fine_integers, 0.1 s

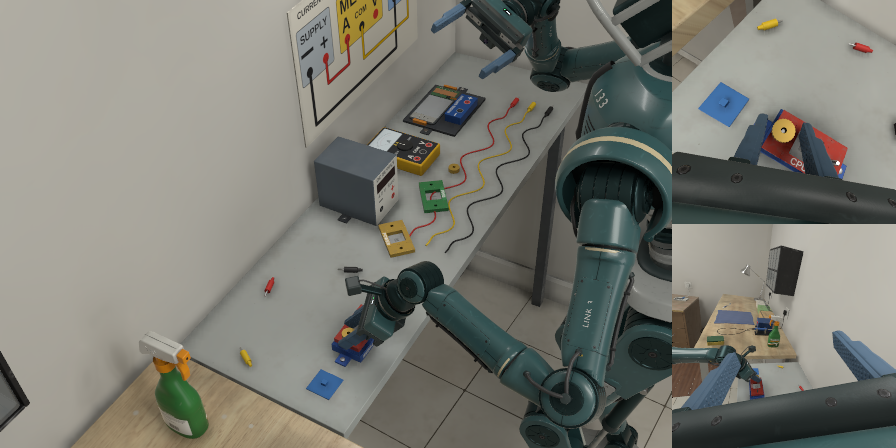R 372 44 457, 35 94 -7, 87 -29 40, 110. L 436 405 54, 63 15 -76, 26 -97 2, 39. Base. Camera -97 1224 1214, 40 -62 -67, -87 -48 -9
37180,4385,45685,-13536,-14397,-16978,11000,43633,40549,5369,-28597,-3916,-10516,3862,0,0,0

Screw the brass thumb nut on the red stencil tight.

37213,4382,45686,-13536,-14396,-16977,11000,43779,40680,5407,-29656,-5487,-7658,3863,0,-2,0
